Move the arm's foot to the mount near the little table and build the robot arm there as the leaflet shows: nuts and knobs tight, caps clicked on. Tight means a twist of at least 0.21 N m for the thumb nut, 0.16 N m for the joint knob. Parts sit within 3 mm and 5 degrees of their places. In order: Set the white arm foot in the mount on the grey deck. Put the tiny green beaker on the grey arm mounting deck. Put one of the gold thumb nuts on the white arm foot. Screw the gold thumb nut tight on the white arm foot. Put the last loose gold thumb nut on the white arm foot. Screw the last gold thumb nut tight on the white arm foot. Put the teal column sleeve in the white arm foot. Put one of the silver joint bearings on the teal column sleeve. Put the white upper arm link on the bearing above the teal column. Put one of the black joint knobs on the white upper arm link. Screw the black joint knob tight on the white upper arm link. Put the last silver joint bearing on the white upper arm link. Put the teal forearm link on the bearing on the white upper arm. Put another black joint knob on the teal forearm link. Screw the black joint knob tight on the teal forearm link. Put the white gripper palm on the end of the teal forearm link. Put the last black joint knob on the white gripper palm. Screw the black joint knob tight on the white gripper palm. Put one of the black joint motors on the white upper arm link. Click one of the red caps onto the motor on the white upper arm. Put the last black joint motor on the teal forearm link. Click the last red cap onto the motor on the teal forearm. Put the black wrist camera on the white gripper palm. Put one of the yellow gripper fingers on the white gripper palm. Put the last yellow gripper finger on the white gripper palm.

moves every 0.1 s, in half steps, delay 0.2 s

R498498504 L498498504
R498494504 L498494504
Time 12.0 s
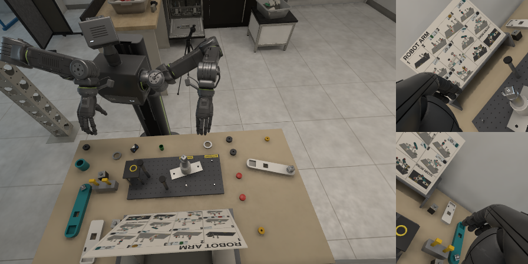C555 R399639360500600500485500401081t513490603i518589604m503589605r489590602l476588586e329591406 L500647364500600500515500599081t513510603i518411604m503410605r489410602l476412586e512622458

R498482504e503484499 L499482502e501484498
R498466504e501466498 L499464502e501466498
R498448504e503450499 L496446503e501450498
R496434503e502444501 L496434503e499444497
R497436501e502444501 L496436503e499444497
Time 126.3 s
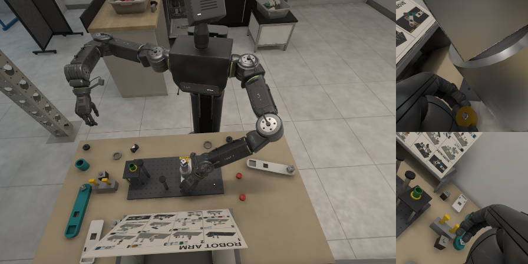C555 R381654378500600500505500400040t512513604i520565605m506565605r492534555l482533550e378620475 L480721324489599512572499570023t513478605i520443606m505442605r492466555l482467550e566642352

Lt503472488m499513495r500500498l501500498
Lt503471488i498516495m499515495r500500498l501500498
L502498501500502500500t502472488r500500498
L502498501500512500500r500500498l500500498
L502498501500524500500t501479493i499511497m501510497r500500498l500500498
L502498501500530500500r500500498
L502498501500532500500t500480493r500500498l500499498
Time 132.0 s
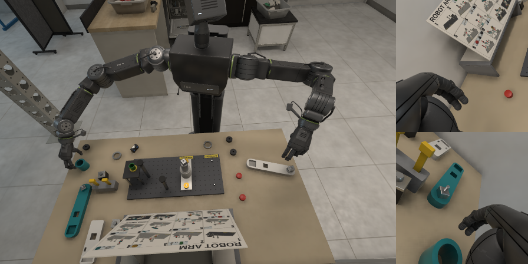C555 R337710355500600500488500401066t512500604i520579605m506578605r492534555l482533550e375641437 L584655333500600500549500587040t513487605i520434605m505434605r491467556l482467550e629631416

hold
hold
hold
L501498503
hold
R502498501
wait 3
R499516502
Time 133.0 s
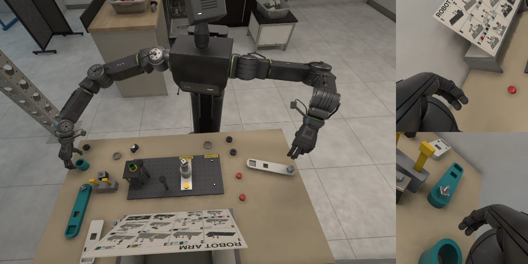C555 R337710355500600500488500401066t512500604i520579605m506578605r492534555l482533550e375641437 L586653334500600501546499589040t513487605i520434605m505434605r491467556l482467550e629631417

R496532503
R496542503
R498540504
R501528503
hold
hold
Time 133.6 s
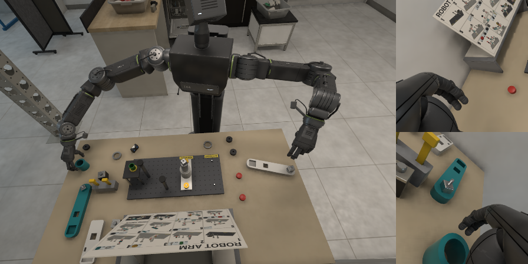C555 R336716355500600500488500401066t512500604i520579605m506578605r492534555l482533550e376644435 L586653334500600501546499589040t513487605i520434605m505434605r491467556l482467550e629631417

hold
hold
Rt500507500i500494500m500494500
Rt500512500i500489500m500489500
Rt500513500i500488500m500488500
Rt500505500i500498500m500498500
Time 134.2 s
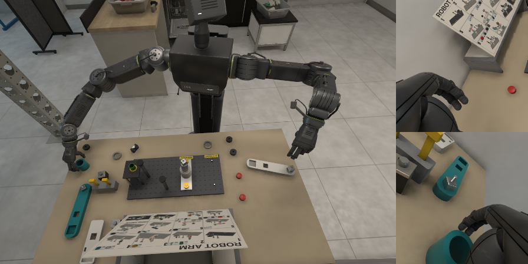C555 R336718355500600500488500401060t512503604i520575605m506575605r492534555l482533550e376645434 L586653334500600501546499589040t513487605i520434605m505434605r491467556l482467550e629631417

Rt501514499i499495500m499495499r500500498l500501498
Rt502525496i499490499m499490498l501500498
Rt502530493i499486498m499486496r500500497l501500498
Rt502528493i499485498m500485496l501500498
Rt502529492i498483497m500482495r500500498
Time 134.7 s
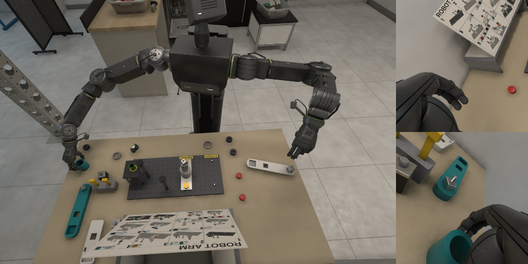C555 R336718355500600500488500401045t513512605i520569605m505570605r492534554l482533548e376645434 L586653334500600501546499589040t513487605i520434605m505434605r491467556l482467550e629631417

Rr500500498l500500498
Rm500483496r500500498l500500498
Rt501527493i499485498m500484496r500500498
Rt501524494i499487498m500486497r500500498l500501498
Rt500521496i499488499m500488498r500501498
R502494501t500518497i499490499m501490498
R502478501t500517497i499491499r500501499l500501499
R506456501t500517497r500501499
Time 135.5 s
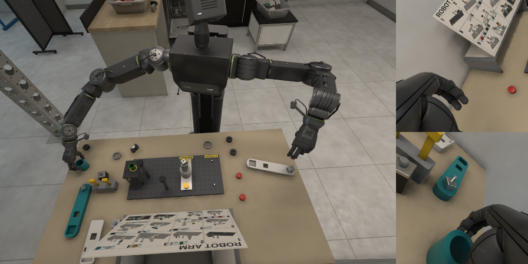C555 R336718355500600500488500401044t512512604i521568605m505569605r492534549l482534544e376645434 L586653334500600501546499589040t513487605i520434605m505434605r491467556l482467550e629631417

R521432500500498500500t501518497
R539414498500494500500t501523495i498489498m499488497
R566406494498490499500t502527494i498487498m499486497r500501499
R588406492498488499500t502528493i498486498m500485496
R607410491501486498500
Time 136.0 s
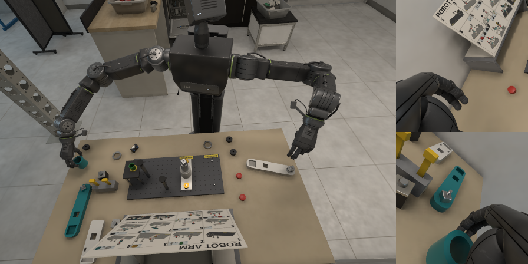C555 R340706354499600500490500401045t512511604i520568605m505569605r492535548l482535543e375640439 L586653334500600501546499589040t513487605i520434605m505434605r491467556l482467550e629631417

R617416489501484498500
R624424489501482498500t502527494i498487498m500486497
R626430488500482500500t502525494i498488498m500487497
R629436487500482500500t502522496i498489499m500488498
R632440486501480498500t502520496i499490499m500489498
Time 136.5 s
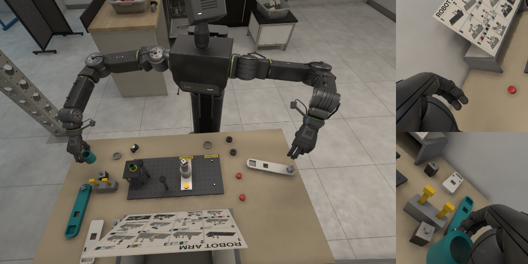C555 R363689352500600500500500400044t512512604i520568605m506569605r492536547l482535543e373633447 L586653334500600501546499589040t513487605i520434605m505434605r491467556l482467550e629631417

R634444487499480497500t502519497i499491499m500490498
R636448486499480497500t501518497e499494472
R636452486501480498500i498491499
R636454486501480498500t501519497
R636456486501480498500t502523496i498489499m500488498
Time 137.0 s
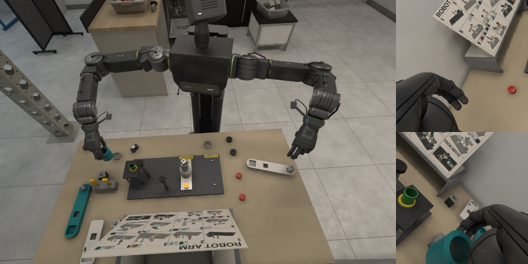C555 R390677349499600500514500401045t512511604i521568605m506569605r492536547l482535543e373631446 L586653334500600501546499589040t513487605i520434605m505434605r491467556l482467550e629631417

R638458487499480497500t502526494i498487498m500486497
R638462487498480499500t502528493i498486498
R638464487500480500500
R638468487500480500500t502527494i499487498e525502407
R639470486501480498500t502525494e529498402 Le499502497
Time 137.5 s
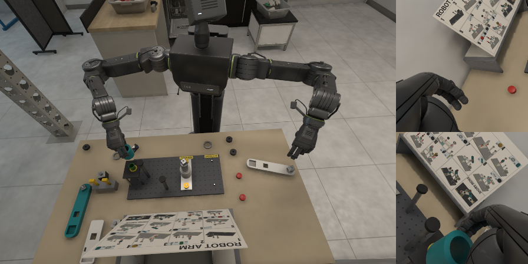C555 R419669346500600500528500404044t512512604i520568605m506569605r492536547l482535543e374632435 L586653334500600501546499589040t513487605i520434605m505434605r491467556l482467550e629631417

R641474487499480497500t501523495i498488498m500488497
R640478488498480499500t501521496i498490499m500489498
R640482488498480499500t501519497i498491499m500490498
R640488488500480500500t501518497i499492499e563490395
R635498488501480498500t501517497m500491498e565480403
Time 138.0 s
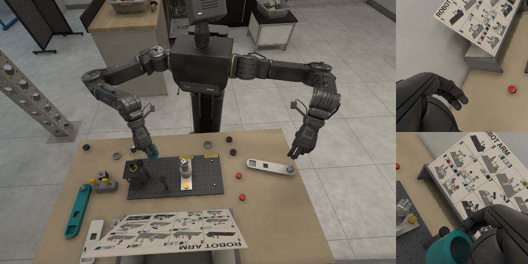C555 R449663343500600500541500409045t512511605i520568605m506569605r492536547l482535543e381632414 L586653334500600501546499589040t513487605i520434605m505434605r491467556l482467550e629632417

R626510488500482500500t501518497e567484413
R601530493498486499500t501521496i498490499m500489498
R573548496498490499500t502525495i498488499m500487497
R540556501t502526494i498487498m500486496
R515554501
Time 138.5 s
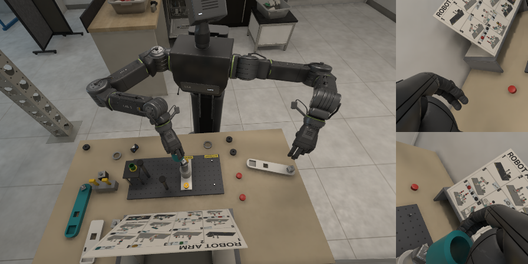C555 R476666341499600501552501415045t512511604i520568605m506569606r492536547l482535543e395630394 L587653333500600501546499589040t513487605i520434605m505434605r491467556l482467550e629632417

R504536502
R499518502
Rt502525494i499489498m500488497
Rt502523495
Rt501522496i499490499m500489498
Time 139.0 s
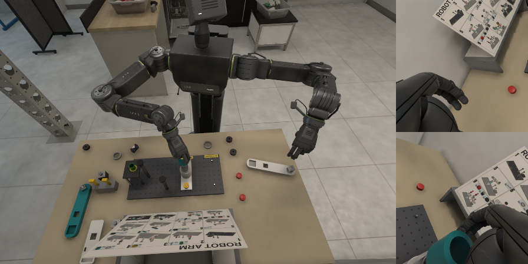C555 R479674340500600500554500416044t512511605i520567605m506568605r492536547l482535543e398636392 L586653334500600501546499589040t513487605i520434605m505434605r491467556l482467550e629632417

Rt501521496
Rt501520496i498491499m500490498
R498498504
R496498503t501519497
Rt501521496i499490499m500489498
Rt501522496i499489499m500488498
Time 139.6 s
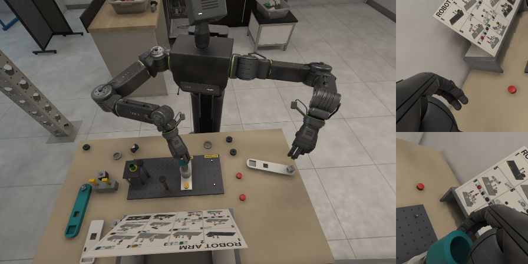C555 R479674340500600500554500416045t512511604i520568605m506569605r492536547l482535543e398636392 L587653334500600501546499589040t513487605i520434605m505434605r491467556l482467550e629632417

R498498504t501523495m500488497
hold
hold
R498500504
R499500506t502522496
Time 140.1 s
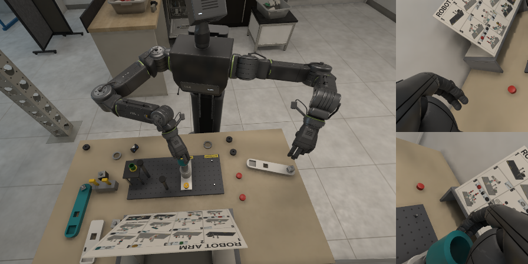C555 R479674340500600500554500416044t512511604i520568605m506569605r492536547l482535543e398636392 L587653334500600501546499589040t513487605i520434605m505434605r491467556l482467550e629632417

R498502508497500501500
R498504508
R499506506t501521496i498490499m500489498
R499506506t501520497i498491499m500490498
R498508504
R498508504
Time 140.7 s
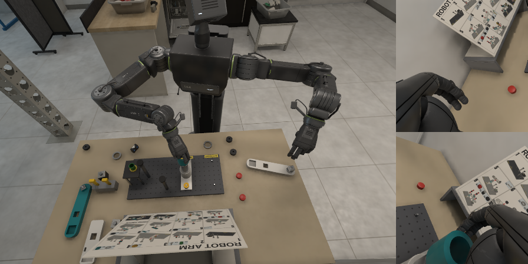C555 R479675341499600499554500416045t512511604i520568606m506569605r492536547l482535543e397636392 L587653334500600501546499589040t513487605i520434605m505434605r491467556l482467550e629632417

R499508502t501522496i499490499m500489498
R499508502t501523495i499489498m500488497
R499506502t501524495
Rt501525494i499488498m500487497
R498500504t501526494
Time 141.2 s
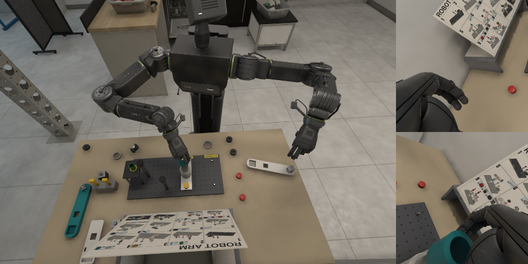C555 R479677341499600499554500416044t512511605i520567605m505569605r492536547l482535543e397637393 L587653334500600501546499589040t513487605i520434605m505434605r491467556l482467550e629632417

hold
Rt502525495
Rt502523495i498489499m500488497
R499500502499500502500t502521496i498490499m500489498
R499516502t501520496i498491499
R499534502498500504500t501519497i499491499m500490498
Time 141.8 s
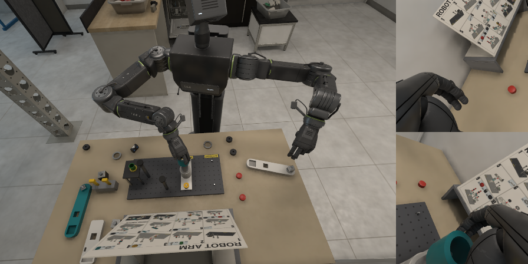C555 R479678341499600499554500416044t512511605i520567605m505569605r492536547l482535543e397638393 L587653334500600501546499589040t513487605i520434605m505434605r491467556l482467550e629632417

R501554503
R499566502
R498570504t501520496e504530505
R498564504t501521496i499490499m500489498
R498552504t502524495i498489498m500488497
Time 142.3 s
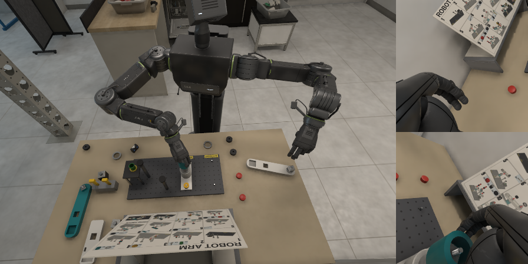C555 R479686341498600499554500416045t512511605i520568605m505569606r492536547l482535543e398642393 L587653334500600501546499589040t513487605i520434605m505434605r491467556l482467550e629632417

R498540504t502526494i498488498m500486497
hold
R498510504
hold
Rt502524495m500487497
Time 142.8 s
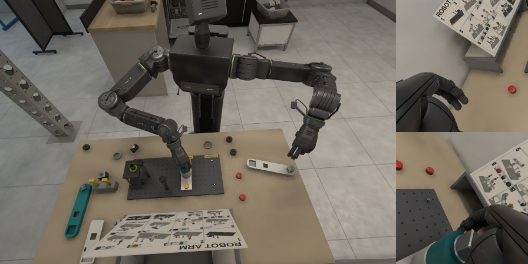C555 R479697341498600498554500416044t512512605i520567605m505569606r492536547l482535543e399647394 L587653334500600501546499589040t513487605i520434605m505434605r491467556l482467550e629632417

Rt501523495i499489499m500488497
Rt501521496i499490499
Rt501511499i499495500m500494499
R499498502t501500500i499500500m500499500
R499496502t500499500i500501500m500501500
R499494502t500499500i500501500m500502500
R499484502t500499500i500502500m500502500
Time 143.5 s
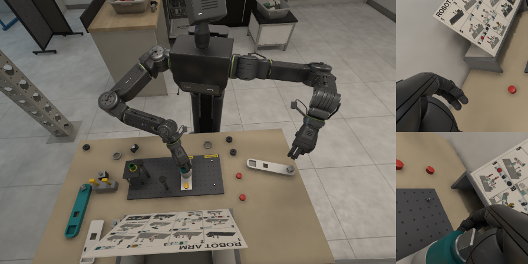C555 R479697341498600498554500416047t512510605i520569605m505569606r492536547l482535543e399647394 L587653334500600501546499589040t513487605i520434605m505434605r491467556l482467550e629632417

R499470502t500498500i500503500m500503500
R502450508500496500500t500491500i500508500m500508500r500500502l500500501
R508432518500488500500t500490500i500508500m500508500r500499503l500498504
R520434535501478498500t500493500m500505500r500498504l500499503
R532452551501468498500r500499505
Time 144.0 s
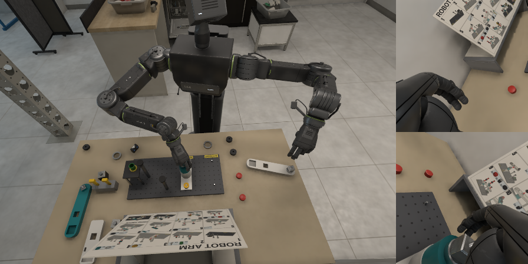C555 R479691342498600498555500416059t512504605i520575606m505576606r492536548l482535544e399645394 L587653334500600501546499589040t513487605i520434605m505434605r491467556l482467550e629632417

R539480564501460498500l500500501
R543504568503454499500t500501500r500500503l500500501
R544522571503452499500l500500501e507506495
R546536572503452499500r500500502l500500501e511510492
R546546572501454498500l501499503
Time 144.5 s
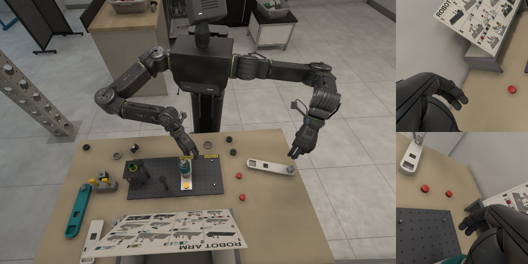C555 R486685353498600498574500433067t512500605i520578606m505579606r492534554l481534547e398641393 L587653334500600501546499589040t513487605i520434605m505434605r491467556l482467550e629632417

R546554572501454498500
R546560572501454498500
R546564572503454499500
R546568572503454499500
R546572572503454499500
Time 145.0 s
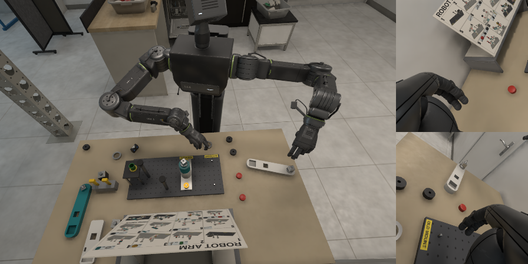C555 R496696368499600499593500462066t512500605i520578606m505579606r492534556l482533550e401646391 L587653334500600501546499589040t513487605i520434605m505434605r491467556l482467550e629632417

R542576570501454498500
R539576564501458498500
R533570556501464498500
R527562544500472500500
R518548530500482500500
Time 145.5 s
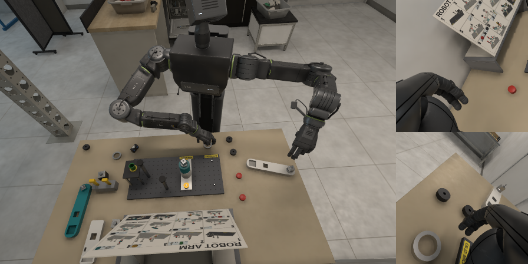C555 R506712382500600500600500494066t512500605i520578606m505579606r492534556l482533550e409654389 L587653334500600501546499589040t513487605i520434605m505434605r491467556l482467550e629632417

R508528518500490500500
hold
hold
hold
hold
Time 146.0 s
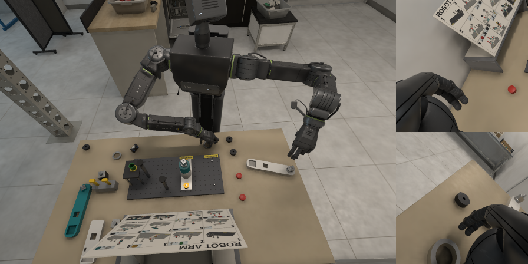C555 R509719387500600500600500505066t512500605i520578606m505579606r492534556l482533550e413659389 L586653334500600501546499589040t513487605i520434605m505434605r491467556l482467550e629632417

R497514501t500501500i500499500m500499500
R497530501t501511500i500495500m500494499r500500498l500500499
R496538503t500502500i500499500m500499499r499500500l500501500
R496536503t501513500i500493500m500493499r500500499l500501499
R498524504t500495500i500502500m500502501r500500501l500500501
R499512502m500502501
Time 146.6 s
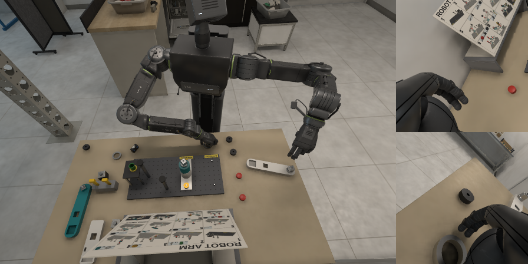C555 R508724386500600500600500505058t513506605i520576606m505576605r492534555l482533550e414661389 L587653334500600501546499589040t513487605i520434605m505434605r491467556l482467550e629632417

Rm500504500
hold
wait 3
Rt500503499i500495499m500494500
Rt500509499i500490499m500489500
Rt500510500i500488500m500488500
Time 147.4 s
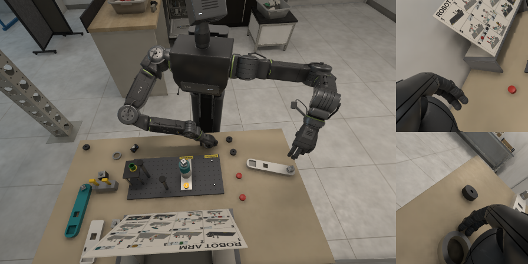C555 R508726386500600500600500505063t513501605i520577606m505577605r492534556l482533550e414663390 L587653334500600501546499589040t513487605i520434605m505434605r491467556l482467550e629632417

Rt500505500i500494500m500495500
Rt499500500i500496500m500496500
Rt500510499i500496500m500496499r500500499l500500499
Rt501521497i499492499m500492498r500500497l500500498
Rt502530494i499488498m500489497l501500498
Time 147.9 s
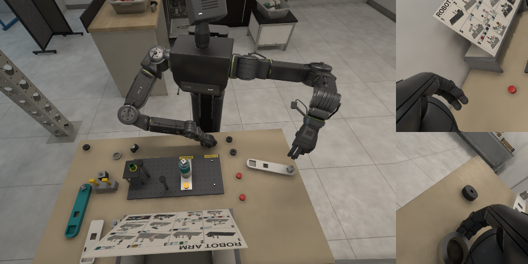C555 R508726386500600500600500505046t513508605i520567605m505567605r492534556l482533550e414663390 L587653334500600501546499589040t513487605i520434605m505434605r491467556l482467550e629632417

Rt502527494m500488497l501500498
Rt503528493i499485497m499485496r500500498l501501498
Rr500500498
Rr500500498l500500498
Rt502526494i498486498m500486497r500500498l500500498
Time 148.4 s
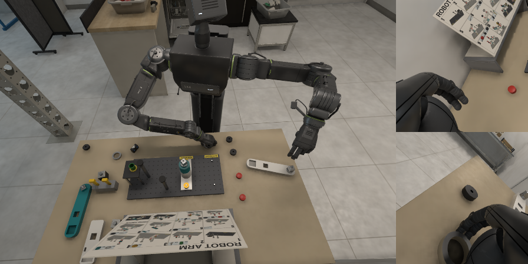C555 R508726386500600500600500505042t513512604i521566605m505566605r492534552l483533547e414663390 L587653334500600501546499589040t513487605i520434605m505434605r491467556l482467550e629632417

Rt501523495i498488498m500488497r500500498
R499496502t501519497i498490499m500490498r500500498l500500498
R499478502t501517497i499491499m500491498r500500498e498484492
R497456501t501516498i499492499m500492498r500501498l500501498e493472487
R494428494t500515498
R488408484t501519497i499490499m500490498
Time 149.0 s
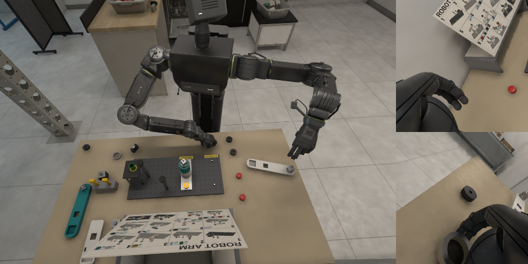C555 R508725386500600500600500505043t513511604i520566605m505566605r492534548l482533544e414662390 L587653334500600501546499589040t513487605i520434605m505434605r491467556l482467550e629632417

R477394470t501525495i499488498m500488497r499501499l500501500
R467386455t502528493i499486497m500487496
R456388438500500500500t502527494
R448392427r500501500
R442402417t501525495i499488498m500488497
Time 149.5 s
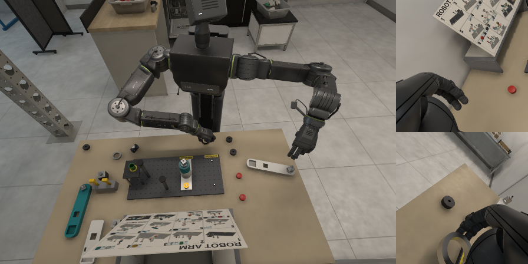C555 R504705380500600500600500505042t513511604i520565605m505566605r491536547l482535543e410650387 L587653334500600501546499589040t513487605i520434605m505434605r491467556l482467550e629632417

R439410411t501524495i499489498m500489497
R435420404t501522496i499490499m500490498
R433426401t501520497i499491499m500491498
R429438399t501519497e492470502
R432450403t501518497i499491499
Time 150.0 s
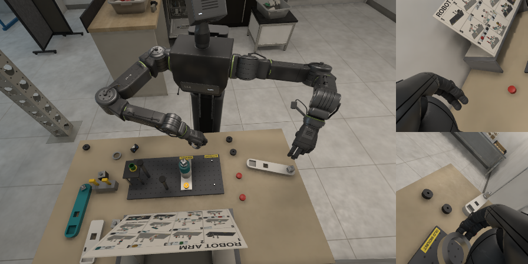C555 R492685361500600500600500505042t513511605i520565605m505566605r492536547l482535543e402637388 L587653334500600501546499589040t513487605i520434605m505434605r491467556l482467550e629632417

R440474413t501517497i499492499m500492498
R451496431t501518497m500491498
R469522456t501520496i498490498m500490497
R484536480t502523496i498489498m500489497
R493530496t502524495i498488498m500488497
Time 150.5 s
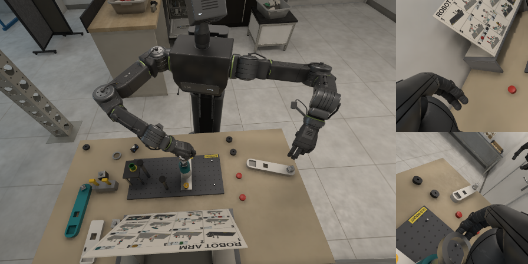C555 R480678342500600501600500505043t513511604i520565605m505566605r492536547l482535543e402633388 L587653334500600501546499589040t513487605i520434605m505434605r491467556l482467550e629632417

Rt502526495
R498504504
Rt502525495
R499500502
Rt502523495i499489498m500489497
R499502502t501521496m501490497
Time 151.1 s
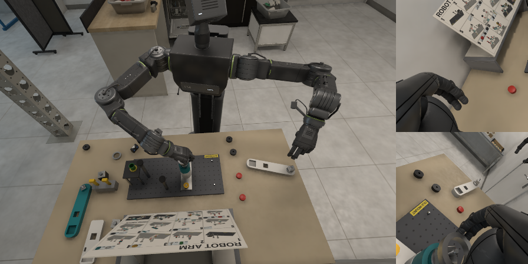C555 R479683341500600500600500505042t513511605i519565605m505566605r492536547l482535543e402636388 L587653334500600501546499589040t513487605i520434605m505434605r491467556l482467550e629632417

R498504504502500501500i499490498
R497508505t501520496
R497508505m500490498
R498510504t501522496
R498508504t502524495i499489498m500489497
R499508502
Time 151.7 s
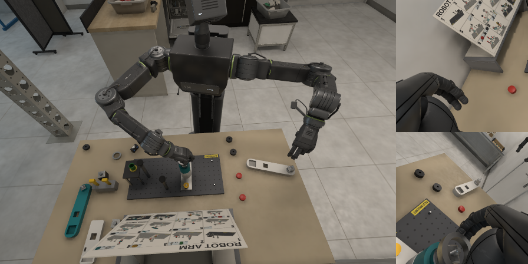C555 R479684341499600501600501505043t513511604i520565605m506566605r492536547l482535543e403637388 L587653334500600501546499589040t513487605i520434605m505434605r491467556l482467550e629632417

R499508502
R499508502
hold
Rt502522496
hold
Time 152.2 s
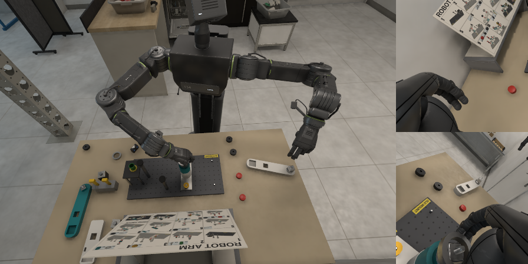C555 R479686341499600501600501505042t513511604i520565605m506566605r492536547l482535543e403638388 L587653334500600501546499589040t513487605i520434605m505434605r491467556l482467550e629632417

hold
R498514504t501521496i498490498
R497528505499500497500m499490497e498508504
R497536505m499490498e501514503
R496534503498500499500
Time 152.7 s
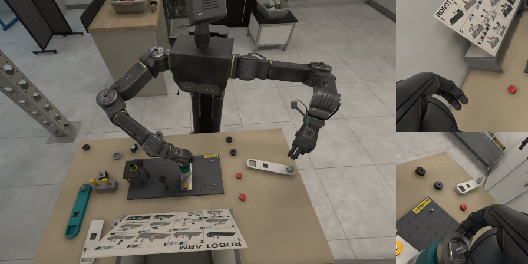C555 R479688341499600501600501505042t513511604i520565605m506566605r492536547l482535543e403638388 L587653334500600501546499589040t513487605i520434605m505434605r491467556l482467550e629632417

R499522502t502522496
hold
R498502504
hold
hold
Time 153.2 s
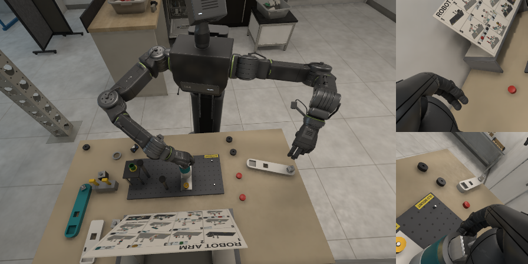C555 R479693341500600500600500505042t513511604i519566605m505566605r492536547l482535543e403641389 L587653334500600501546499589040t513487605i520434605m505434605r491467556l482467550e629632417

hold
R499498502t500511499i500494500m500494499
R499496502t499500500i500499500m500499500
Rt500499500i500501500m500501500
R499492502t500499500i500502500m500502500
R498478504t500499500i500503500m500502500
R498462504t500498500i500503500m500503500
R493440505t500493500i500508500m500508500r500498502l500499502
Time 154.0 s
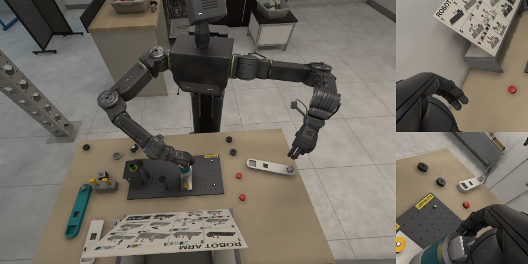C555 R479693341500600500600500505047t513508605i520567605m505568606r492536547l482535543e403641389 L587653334500600501546499589040t513487605i520434605m505434605r491467556l482467550e629632417

R485426508503500499500t500493500i500508500m500509500r500498503
R459422517504502500500r500498506l501498505
R433426528509502500500l500499503e457462534
R406442536513502500500l500500503
R391460544516500500500m501500500r500500502l500500501
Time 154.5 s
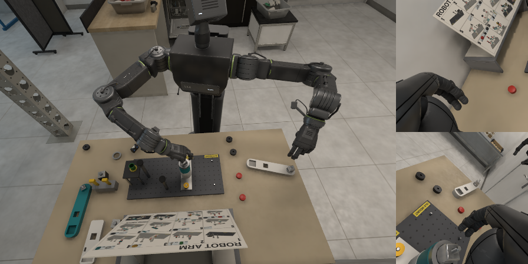C555 R473678343500600502600500504063t513501605i520577605m505577606r492534553l482533547e398634391 L587654334500600501546499589040t513487605i520434605m505434605r491467556l482467550e629632417

R383480546516500500500t500501500r500500502l501499502e443476565
R379492549518500500500e447466565
R383502546517500502500l500500501e453464563
R388508545515500501500e463466557 Le499502497
R400512540513500500500e472468549 Le499504497
